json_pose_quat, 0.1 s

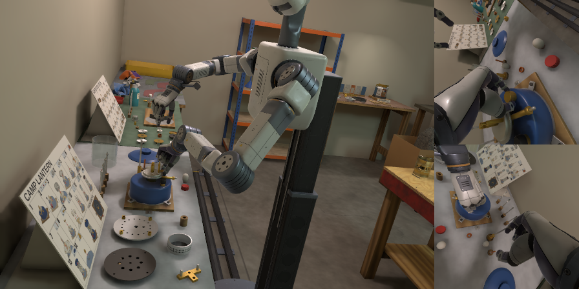R 443 -217 1063, 0 0 -100, 71 70 0, 27, tips 15 18 124, 15 77 126, 6 44 74, -10 40 66, -22 39 60. L 431 -40 917, 37 5 -93, -12 99 1, 10, tips 16 -28 124, 16 -63 126, 7 -44 63, -10 -41 57, -22 -41 52. Base. Camera 513 1326 1538, -19 -92 -33, -98 14 15
{"right": {"position": [0.443, -0.217, 1.063], "rotation": [0.000, -0.386, -0.923, -0.001], "gripper": 0.027, "thumb": [0.015, 0.018, 0.124], "index": [0.015, 0.077, 0.126], "middle": [0.006, 0.044, 0.074], "ring": [-0.010, 0.040, 0.066], "little": [-0.022, 0.039, 0.060]}, "left": {"position": [0.431, -0.040, 0.917], "rotation": [0.188, -0.060, 0.980, 0.015], "gripper": 0.010, "thumb": [0.016, -0.028, 0.124], "index": [0.016, -0.063, 0.126], "middle": [0.007, -0.044, 0.063], "ring": [-0.010, -0.041, 0.057], "little": [-0.022, -0.041, 0.052]}, "base": [0.000, 0.000, 0.000]}

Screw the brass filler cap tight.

{"right": {"gripper": 0.028, "index": [0.015, 0.077, 0.125], "little": [-0.021, 0.039, 0.060]}, "left": {"position": [0.431, -0.039, 0.917], "rotation": [0.187, -0.063, 0.980, 0.016], "gripper": 0.000, "thumb": [0.016, -0.038, 0.122], "index": [0.017, -0.052, 0.123], "middle": [0.007, -0.045, 0.063], "ring": [-0.010, -0.042, 0.056], "little": [-0.022, -0.042, 0.051]}}
